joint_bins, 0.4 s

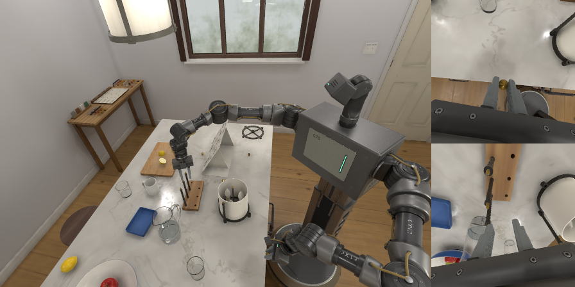R joints 97 44 -112 52 -70 30 31, 634 -466 236, 12 29 -95, -94 33 -1, 34. L joints 87 31 -102 112 -52 -21 -67, 527 92 185, 30 -38 -88, -78 -62 0, 16. Torso joints 927. Base. Camera 859 358 1153, -36 -68 -64, -84 53 -9

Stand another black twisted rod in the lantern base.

123 132 140 116 130 122 158 79 128 128 128 128 128 128 128 0 128 128 128 128
